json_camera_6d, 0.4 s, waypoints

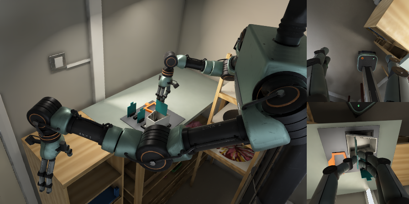R 51 -15 1286, -15 85 50, -65 30 -70, 0, tips 0 -9 145, 12 7 147, -12 7 147. L -314 223 763, -8 82 57, 20 -54 82, 126, tips 0 75 145, 12 -74 147, -12 -74 147. Base. Camera 904, 9 -82 -57
{"right": {"position": [0.051, -0.015, 1.286], "rotation": [0.748, 0.428, -0.508, -0.647, 0.297, -0.703], "gripper": 0.000, "thumb": [0.000, -0.009, 0.145], "index": [0.012, 0.007, 0.147], "middle": [-0.012, 0.007, 0.147]}, "left": {"position": [-0.314, 0.223, 0.763], "rotation": [-0.976, -0.184, 0.120, 0.202, -0.542, 0.815], "gripper": 0.126, "thumb": [0.000, 0.075, 0.145], "index": [0.012, -0.074, 0.147], "middle": [-0.012, -0.074, 0.147]}, "base": [0.000, 0.000, 0.000]}

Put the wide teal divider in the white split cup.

{"right": {"position": [0.047, 0.019, 1.308], "rotation": [0.748, 0.428, -0.508, -0.647, 0.296, -0.703], "gripper": 0.000, "thumb": [0.000, 0.001, 0.141], "index": [0.012, -0.002, 0.143], "middle": [-0.012, -0.002, 0.143]}, "left": {"position": [-0.314, 0.222, 0.763], "rotation": [-0.976, -0.183, 0.121, 0.202, -0.542, 0.815], "gripper": 0.126, "thumb": [0.000, 0.075, 0.145], "index": [0.012, -0.074, 0.147], "middle": [-0.012, -0.074, 0.147]}, "base": [0.000, 0.000, 0.000]}
